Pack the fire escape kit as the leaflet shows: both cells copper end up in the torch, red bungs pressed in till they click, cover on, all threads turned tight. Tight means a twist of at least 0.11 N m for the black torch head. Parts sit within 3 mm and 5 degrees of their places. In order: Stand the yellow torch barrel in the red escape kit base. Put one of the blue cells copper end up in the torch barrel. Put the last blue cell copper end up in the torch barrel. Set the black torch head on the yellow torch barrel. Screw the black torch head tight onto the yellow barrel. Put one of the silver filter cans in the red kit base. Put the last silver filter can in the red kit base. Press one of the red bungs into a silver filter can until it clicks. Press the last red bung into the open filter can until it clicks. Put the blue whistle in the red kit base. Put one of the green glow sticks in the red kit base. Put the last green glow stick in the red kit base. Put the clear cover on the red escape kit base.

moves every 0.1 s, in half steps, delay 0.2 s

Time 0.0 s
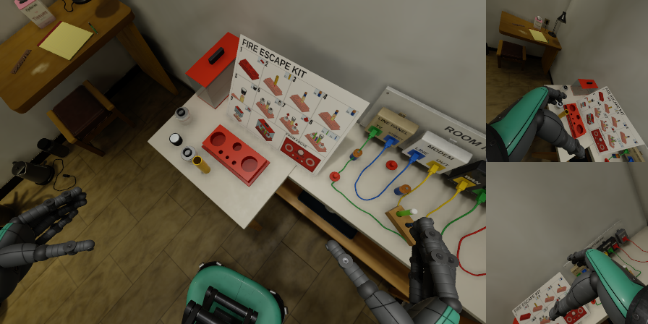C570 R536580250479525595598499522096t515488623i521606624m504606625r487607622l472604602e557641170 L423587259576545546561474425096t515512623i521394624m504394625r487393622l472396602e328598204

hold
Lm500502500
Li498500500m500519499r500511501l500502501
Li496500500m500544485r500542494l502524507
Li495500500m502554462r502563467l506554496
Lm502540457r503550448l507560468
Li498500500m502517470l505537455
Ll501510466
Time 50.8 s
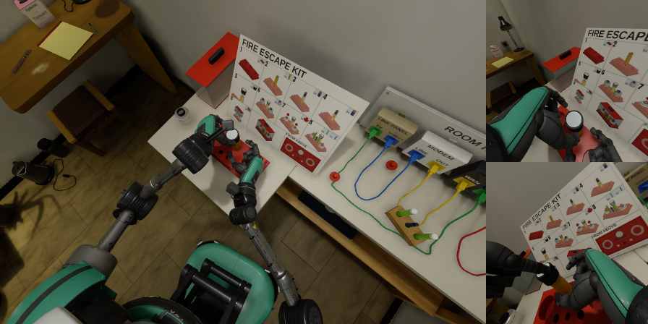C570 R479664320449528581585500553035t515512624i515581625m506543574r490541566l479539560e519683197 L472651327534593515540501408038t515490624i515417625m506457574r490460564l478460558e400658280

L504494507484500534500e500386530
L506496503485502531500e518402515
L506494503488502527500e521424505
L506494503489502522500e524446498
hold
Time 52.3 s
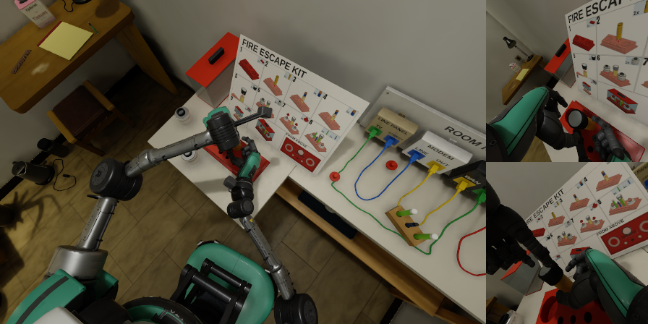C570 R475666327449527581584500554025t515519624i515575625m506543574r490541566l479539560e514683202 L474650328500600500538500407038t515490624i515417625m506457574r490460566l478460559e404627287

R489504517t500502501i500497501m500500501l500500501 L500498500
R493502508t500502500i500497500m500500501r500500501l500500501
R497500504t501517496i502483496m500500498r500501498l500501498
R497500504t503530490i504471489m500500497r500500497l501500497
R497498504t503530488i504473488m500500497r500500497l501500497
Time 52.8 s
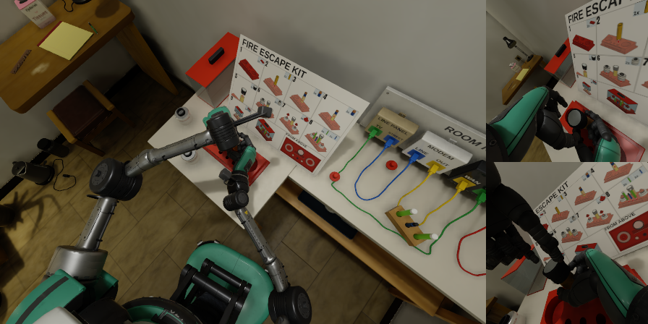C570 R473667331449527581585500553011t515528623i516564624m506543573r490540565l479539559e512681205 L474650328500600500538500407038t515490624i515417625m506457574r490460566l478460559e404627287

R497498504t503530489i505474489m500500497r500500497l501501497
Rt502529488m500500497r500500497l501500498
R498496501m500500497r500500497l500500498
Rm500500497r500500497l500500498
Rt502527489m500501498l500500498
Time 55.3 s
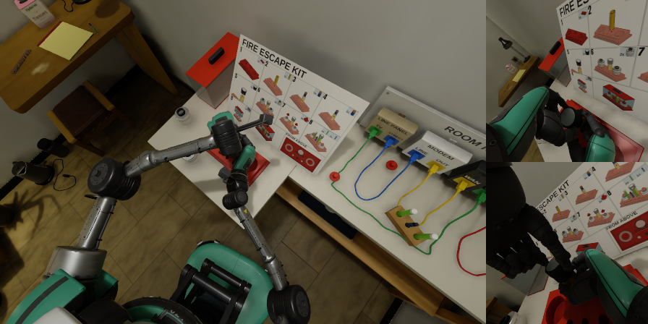C570 R472667332449527581585500553003t516533623i517557623m506546563r490543556l478542551e511681206 L475657328500600500535500406024t516479624i515425625m506457573r490460565l478461558e402628287

L500500500500542500500i502515497m500500497r500500497l501499498
L500500500500578500500t500487497m500500497l501500498
L499498498500596500500m500500497r500500497l500500498e418510508
R497498499 L499498498500600500500m500500497r500500497l500500498
L499498498500600500500
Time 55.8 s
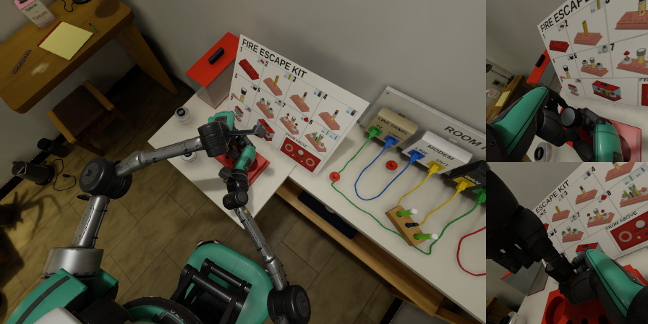C570 R473667332449527581585500553003t517533623i517557623m506546563r490543556l478542551e511681206 L475657328499600500488500401023t516478624i515425625m506457568r490460561l479460555e390630289

L499500498500600500500m500500497r500499498l500499498
L500500500499598498500e461510496
L500498500499598498500
L500498500500600500500m500499498r499499498l500499499
L501500497502600499500
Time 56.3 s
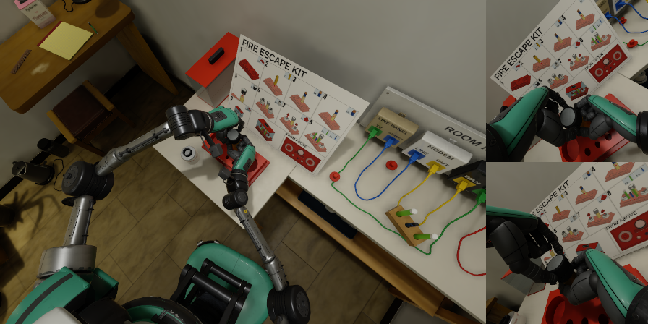C570 R472667332449527581585500553003t517533623i517557623m506546562r490543556l478542551e511681206 L475657328499600500414499448023t515479624i515425625m506457564r491459558l479459552e378633288

L501498497499600498500
L501498497500600500500m500499500r500498499
L502498499502602499500
L501498497502594499500
L502498495500560500500
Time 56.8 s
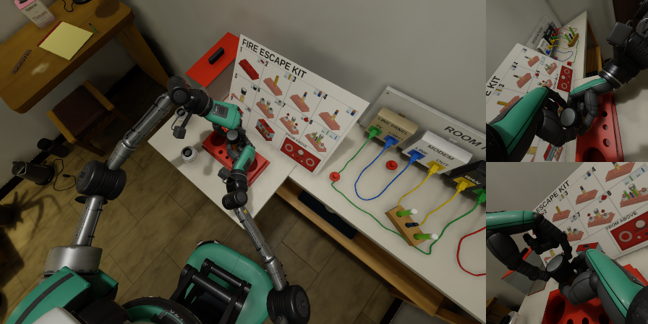C570 R472667332449527581585500553003t517533623i517557623m506546562r490543556l478542551e511681206 L475657328500600500407500536024t515479624i515426625m506455563r490457556l478458551e393632288

L500496496500524500500
hold
hold
Lt502489498i501510498
L502498499501502502500t500496500i500503500
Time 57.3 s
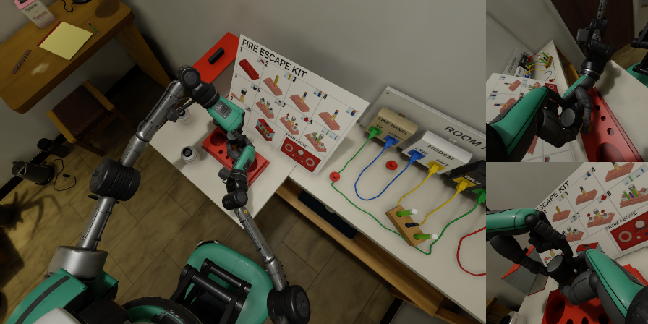C570 R472667331449527581585500553003t517533623i517557623m506546562r490543556l478542551e511681206 L475657328501600500420501560024t515480624i515427625m506455563r490457556l478458551e402628287

L500498500501498502500t500501500i500499500
L499498498500484500500t500501500i500499500
L498500501500452500500t500501500i500498500e435522510
L496500502501422502500t500501500i500497500
L497500499500406500500t500503500i500496500
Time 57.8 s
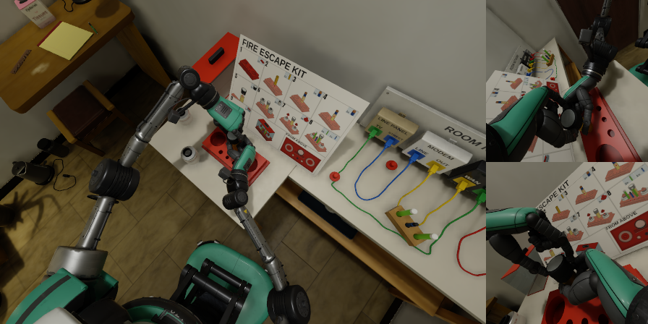C570 R473667332449527581585500553003t517533623i517557623m506547562r490543556l478542551e511681206 L475657328500600500412500547028t514483624i515425625m506455563r490457556l478458551e397630288

L499498498499402498500m500501502r500501502l500501501
L501500497499402498500m500501505r500502504
L501500497500404500500t501501500i500499500m500500506r500503505l501502505
L499500498500404500500t501501500m500500506r500501506l500500504e479484500
L500498500500402500500m500500505l500501503
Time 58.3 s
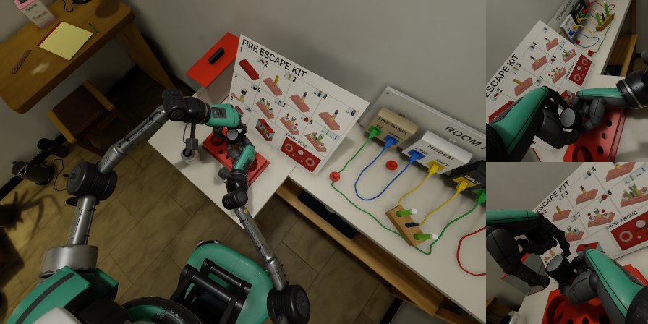C570 R472667332449527581585500553003t517533623i517557623m506547562r490543556l478542551e511681206 L475657328499600500407499463032t514485624i515421625m506456568r490459560l478460553e379634288

L502498499499402498500m500501504r500500504l500500502
L502498499500402500500m500501503r500500502
L501498497500402500500r500500502l501500502
L501498497500402500500e571482500
L500500500500402500500
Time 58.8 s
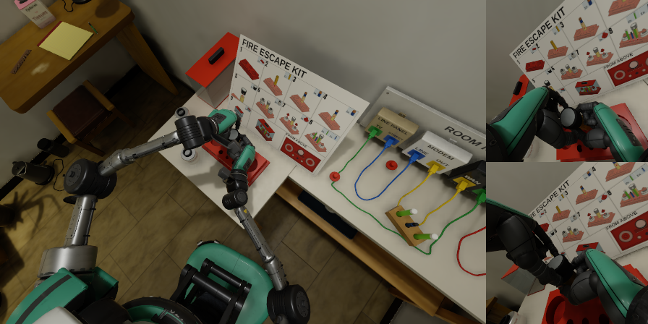C570 R472667332449527581585500553003t517533623i517557623m506547562r490543556l478542551e511681206 L475657328500600500470500405032t515486624i515421625m506457574r490459565l478460558e385630289

L500498500499408503500t500497500i500502500l500501501
L501498497499432503500t500495500i500505500
L500500496499460503500t500495500l500500501e539484492
Lt500496500i500504500
Rt502527488i502481491 L499498498500498500500t500496500i500499500e500484500
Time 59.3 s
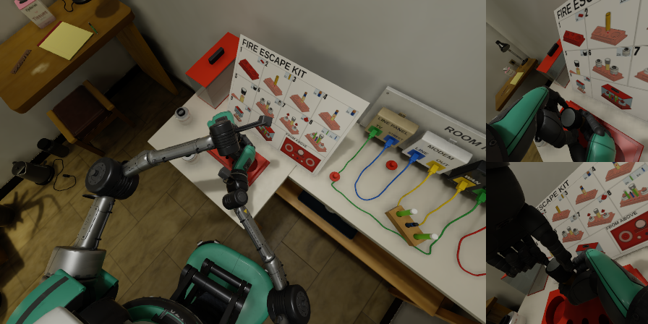C570 R473667332449527581585500553003t517533623i517557623m506547562r490543556l478542551e511681206 L475657328500600500536500407027t515482624i515424625m506457574r490459566l479461559e402627287

L499500498500504500500t500498500i500502500e494490501
L500498500500506500500t501493499i501508499m500500498r500500498l500500498
L500500500498506501500t501487498i501513498m500500497r500500497l501500497
Rt502527488 L500500500498512501500t501486497i501512497m500500497r500500497
L498500501500544500500t501484497i501513497m500500497r500500497l501499497
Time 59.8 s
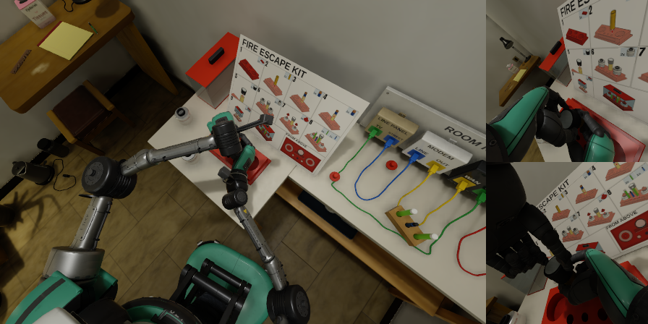C570 R472667332449528581585501553001t518533622i528553622m506546562r490543556l478542551e511681206 L475657328500600500535500406024t515481624i515427625m506457572r490459564l479461558e401624287

Rt504527488i492484492 L496500502500578500500t500485497m500500497r500500497
L494500501500596500500i502513498m500500497r500500497l500500498
L496500500500602500500m500500497r500500497l500500498
L497498499499602498500
Rt506527488i502482491 L497496499499602498500t499486497i501514497m500500497r500499497l500499498
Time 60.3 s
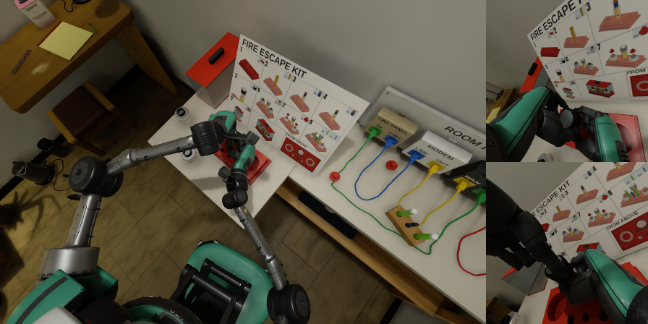C570 R472667332449527581585500553003t517533622i518557623m506547561r490543556l478542551e511681206 L475658328499600500470499405023t516480624i516427625m506457567r490460560l479460554e385628289

L496496500501602497500
L496496502501602497500
L496496502501602497500m500499498r499499499l500499499
L497496504501602497500
L497496504501602497500e550498504
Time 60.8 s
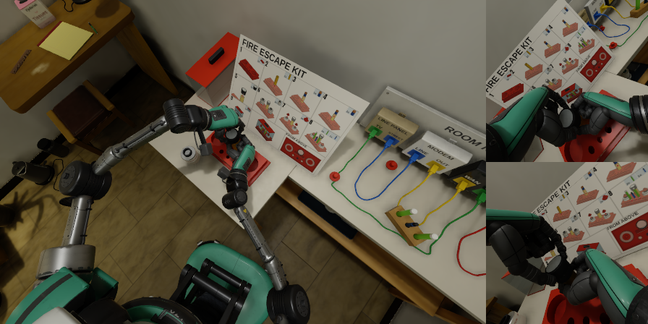C570 R472667332449527581585499553003t518533622i517557623m506546561r490543556l478542551e511681206 L474658328499600500406499467023t516479624i515426625m506456564r490459557l478459552e378632288

L498496501501600497500m500499499r500499499
L498496501501596497500
L500496500500592500500e603458489
L499496498500564500500
L499494498500528500500
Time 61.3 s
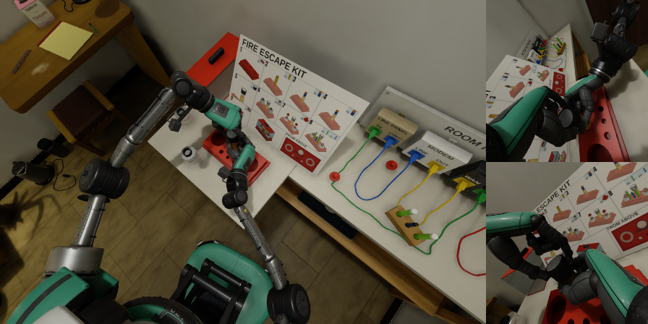C570 R472667332449528581585499553003t519534622i517557623m506547561r490543556l478542551e511681207 L474658328500600500414500552023t515479624i515426625m506455562r490457556l478458551e397628288

hold
hold
Rt502526488i503481491 L498496501500502500500t500489498i502514497
L500496500t500495499i501506499
L499496498502498499500t500501500i499500500
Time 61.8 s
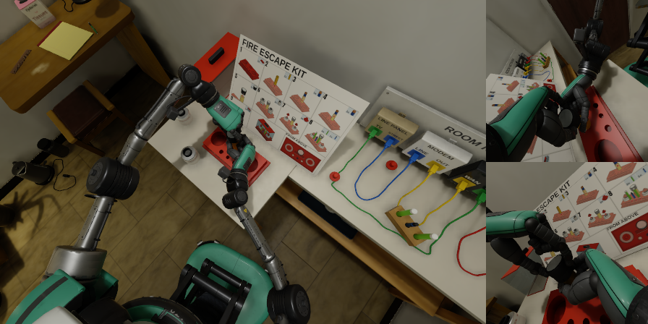C570 R472667332449528581585499553003t519534622i517557623m506547561r490543556l478542551e511681206 L474658328500600500422500562023t515478624i515426625m506455562r490457556l478458551e403626287

L499496498501484497500i499499500
L498496501499452498500t500502500i500499500
L500498500498420501500t500503500i500499500
L499500498500404500500t500504500i500498500
L500500496499402498500t500505500i500497500m500501505r500500503l500501501e411506501
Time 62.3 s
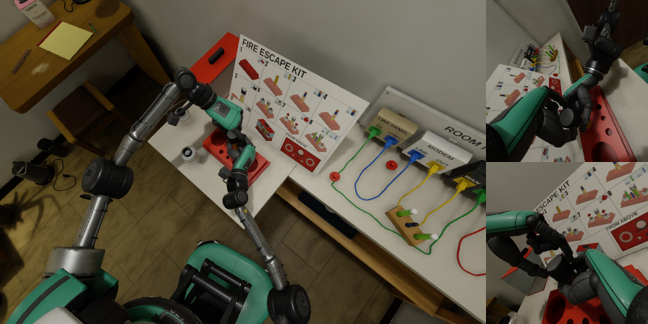C570 R473667332449527581585499553003t519534622i517557623m506547561r490543556l478542551e511681206 L474657329499600500406499535027t515481624i515422626m506455562r490457556l478458551e391630289

L502500495499402498500m500502507r500501504l501502505
Rt501526488 L503498496499402498500m500501508r500502507l500501504
L503498496499402498500i500501500m500500506r500501504l500501503
L501498497500402500500i500501500m500500504r500499503l500500502
L501500497500402500500m500500503r500500502
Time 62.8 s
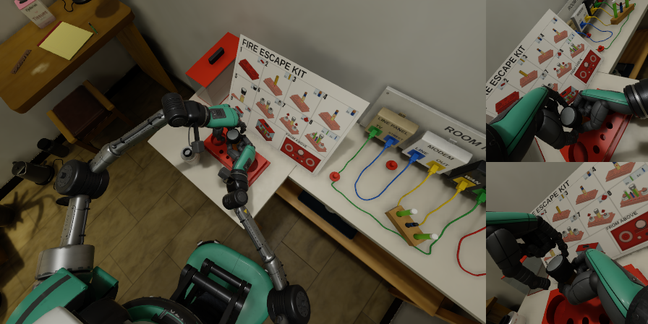C570 R473667332449527581585499553003t519534622i517557623m506547561r490543556l478542551e511681206 L474657328500600500414500449033t514485624i515419626m506456571r490459562l478460556e376629288

L504498498500400500500r500500502l501500502
L502498499500400500500e561480503
L501498497500400500500r500501501l500500502
Rt500526489 L501500497501400502500r500501501
L503500496499406503500t501497501i500503500r500501501l500501501e588486490
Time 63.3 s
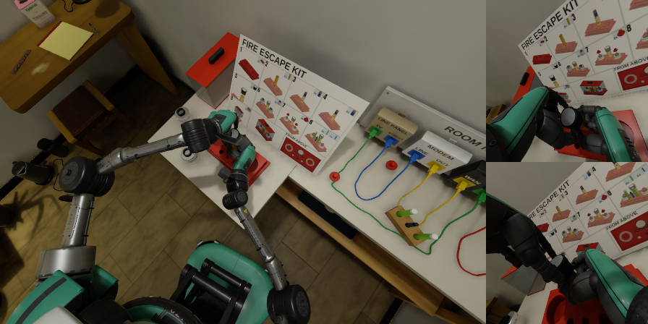C570 R472667332449527581585500553003t519534622i517557623m506547561r490543556l478542551e511681206 L475657328501600500487500401032t514486624i515420626m506456574r490459565l479460558e387625289

L501498497498432501500t501495501i500505500
L499498498498460501500i500505500
Lt500495500i500505500
L499500498501498502500t500495500i500501500
L501500497501504502500t500498499i500503499
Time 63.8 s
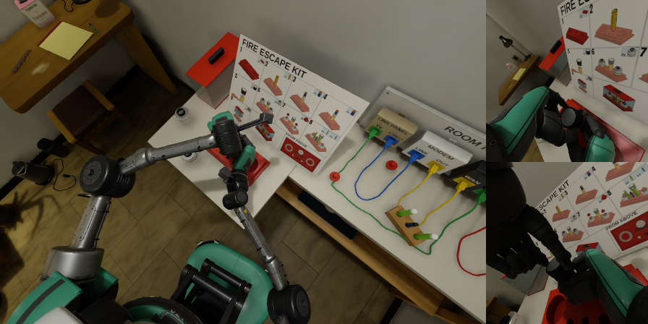C570 R473667332449527581585500553003t519534622i517557623m506547561r490543556l478542551e511681206 L475657328500600500538500408026t515481625i515425626m506456574r490460566l478461559e401623287

Rt499526488 L501498497500506500500t501493499i501508499m500500499r500500499l501499499
L499498498500506500500t501488497i502514497m500500497r500500497l501499497
L499500498500512500500t501486497i502516497
L500500500500544500500t501486497m500500497r500500497l501500497
L498500501500578500500m500500497r500500497
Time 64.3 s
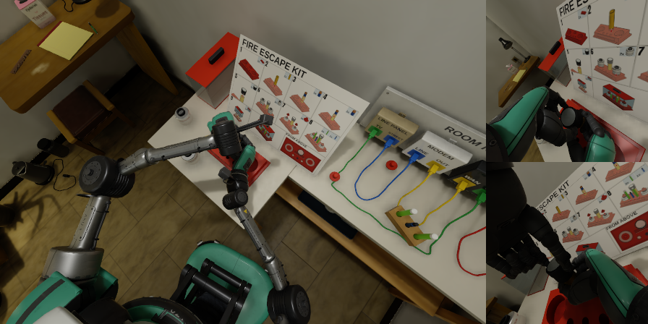C570 R473667332449527581585500553003t518534622i517557623m506547561r490543556l478542551e511681206 L475657328500600500532500405023t515479624i515426625m506456572r490460563l479460557e400623287

L497498499500596500500m500500497l500500498e413508507
L497498499500602500500m500500497r500500497l500500498
L500498500499602498500
L500500500499600498500m500500497r500499497l500499498
L498500501500600500500e461514496
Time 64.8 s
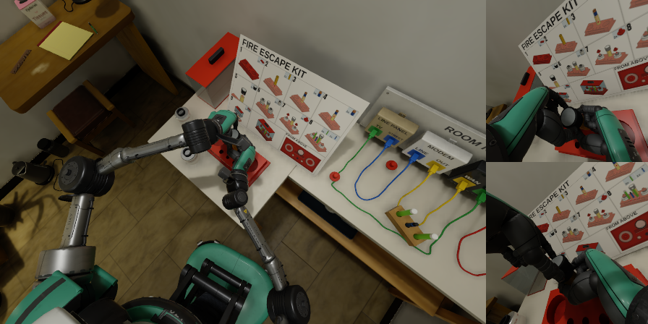C570 R473667332449527581585500553003t518534622i517557623m506547561r490543556l478542551e511681206 L475657328499600500452500412023t515479624i515426625m506456567r490460559l479460554e381626289

L498500501500602500500m500500497l500499498
L498498501500602500500m500499498r500499499
Rt498526489i503480491 L500498500500602500500
L500498500502602499500
L499498498501600497500m500499499r499499499l500499499
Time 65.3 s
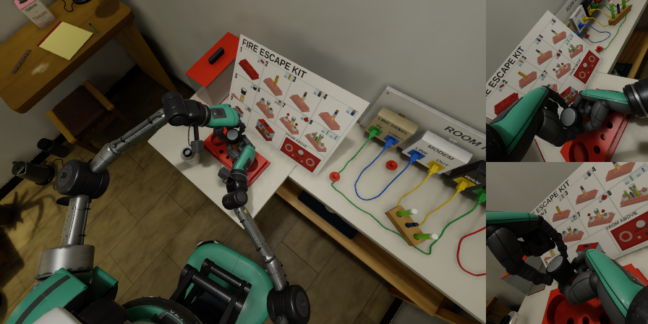C570 R472667332449527581585500553003t518534622i517557623m506547561r490543556l478542551e511681206 L474657328499600500401499485024t516479624i515426625m506455564r490459557l478459551e380630288

L497500499500596500500
L498498501500590500500
L500498500500564500500
L500498500502528499500
Rt500527488i501482491 L497498499503506501500
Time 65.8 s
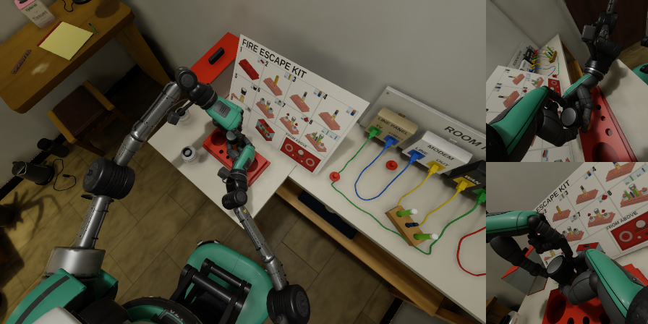C570 R472667332449528581585500553003t517533623i519556623m506547561r490543556l478542551e511681206 L475658328500600499420501560024t516479624i515426625m506455563r490458556l478458551e402627287

hold
Lt500488498i501514498r500499500
L500498500500500500500t500495499i501506499
L500498500500502500500t500501500i501500500r500501500
L500498500500500500500i500499500r500501500
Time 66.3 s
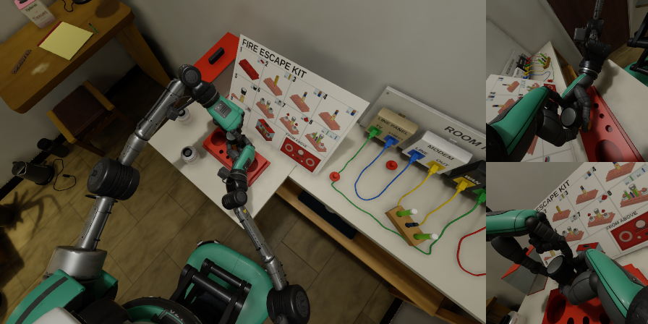C570 R472667332449528581585500553003t517533623i519556623m506547561r490543556l478542551e511681206 L474658328500600500422500562024t516479624i515425625m506455563r490457556l478458551e403626287

L500498500500492500500t500502500i500499500
L500500500500462500500t500502500i500499500e442512511
L498500501500428500500t500504500i500497500
L496500497498408501500i500497500
L498498496499402498500
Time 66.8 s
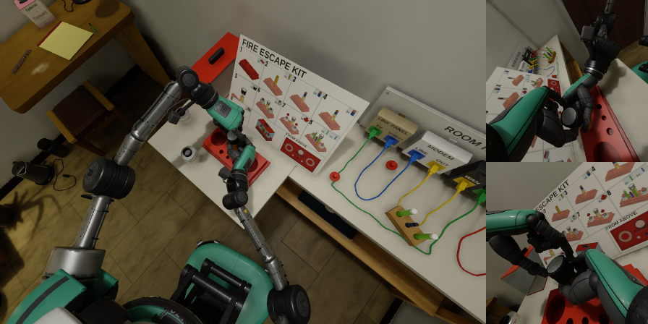C570 R473667332449527581585500553003t517533623i519556623m506547562r490543556l478542551e511681206 L475658329499600501408499540029t516482624i515422626m506454563r490458556l478458550e393628289

L501500497499402498500t500502500m500501505r500502502l500500503
L503500496499402498500t500502500m500501506r500501506l500501503
L503498496500402500500m500500506r500501505l501502506
L501498497500400500500m500500506l500501503e493476499
L502500499499400498500m500501505r500500502l501502503
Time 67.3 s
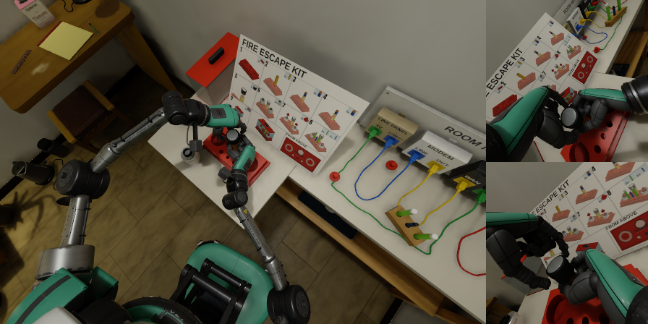C570 R472667332449527581585500553003t517533623i519556623m506547562r490543556l478542551e511681206 L474658328499600500411499454033t516486624i515420626m506455568r490460561l478459554e376629288

L502498499501402497500m500501504r500500502l501501503
L501498497500402500500r500500502
L501498497501400502500r500500502e572480502
Rt501527488 L504500498499400503500r500500502l500500501
L502500499498402501500t500499500i500501500r500500502l500500501
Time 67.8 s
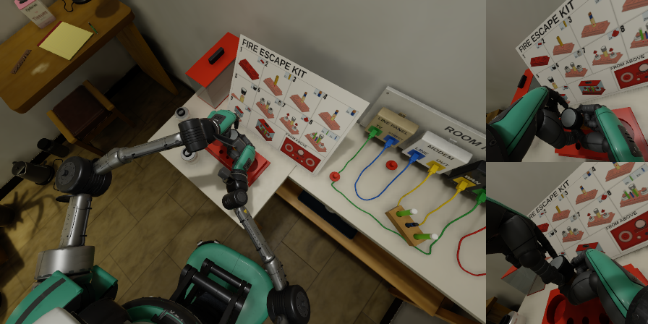C570 R472667332449527581585500553003t517533623i519556623m506547562r490543556l478542551e511681206 L475657328500600500481500402033t516486624i515420626m506456574r490460564l479461559e386624289

L501500497500422500500t500495500i500505500
L499498498501452502500
L499498498499478503500t500495500i500505500
L499498498498496501500t500496500i500505500
L499500498t500501500i500505500
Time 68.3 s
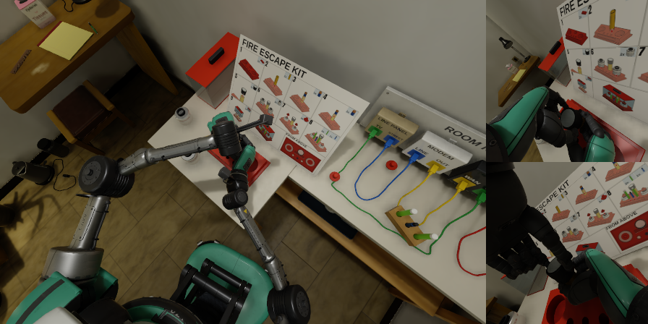C570 R472667332449527581585500553003t517533623i519556623m506547562r490543556l478542551e511681206 L475657328500600500538500407026t515482624i515425626m506456574r490460566l479461560e401623287

L499500498500504500500t500497499i500504499
L499500498500506500500t500491498i501509498m500500498r500499498l500500498e494492501
L499500498500508500500t501485497i502514497m500500497r500500497l501500497
L500498500500534500500t500486498m500500497r500500497
L500500500498570501500t500486498i501515497m500500497r500500497l501499497
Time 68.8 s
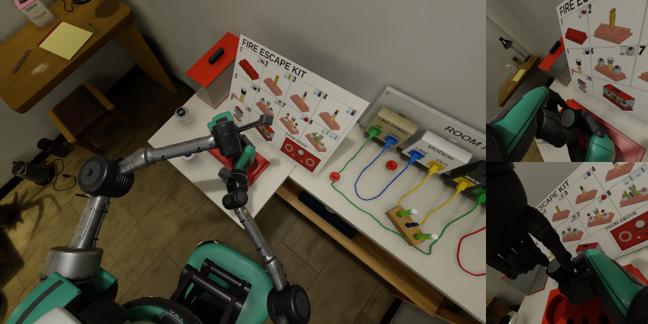C570 R472667332449527581585500553003t517533623i519556623m506547561r490543556l478542551e511681206 L475657328500600500534500406024t516480624i515427625m507456572r490460564l479461558e400622287

L498500501498592501500m500500497r500500497
L496500500500600500500m500500497r500500497l500500498e413510504
L497500499501602497500i502514497m500500497r500500497l500500498
L498500501499602498500
L498498501500602500500m500500497r500499497l500499498
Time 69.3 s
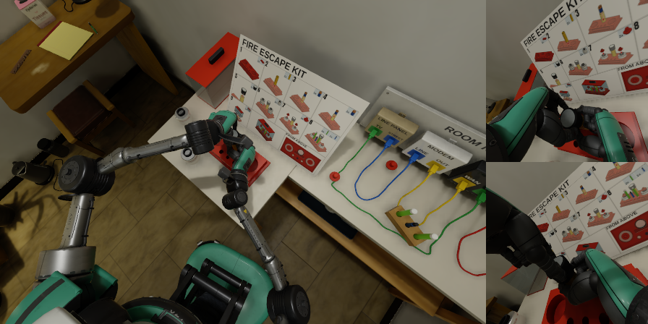C570 R472667332449528581585500553003t517533623i519556623m506547561r490543556l478542551e511681206 L475658328499600500457500410024t516480624i514427625m507456567r490460560l479460554e381624289

L499498503500602500500
L499500503499600498500
L498500501499600498500m500499498r500499499l500499499e522512502
L498500501499602498500
L498498501499602498500
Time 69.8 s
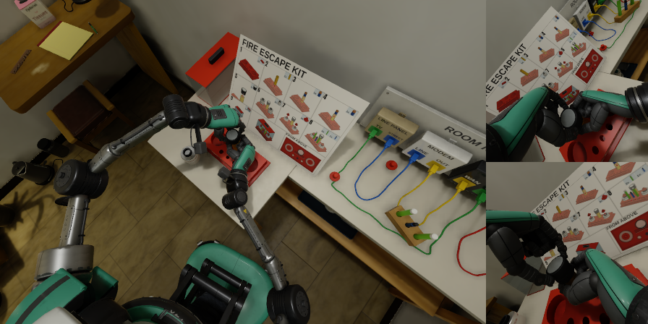C570 R472667332449528581585500553003t517533623i519556623m506547561r490543556l478542551e511681206 L474658328499600500402499479024t516480624i515427625m507456564r490459557l479459552e378629288

L499500503499598498500t499486497r499499499
Rt502527488 L501498502500592500500
L500498500500574500500
L498498496500540500500
hold
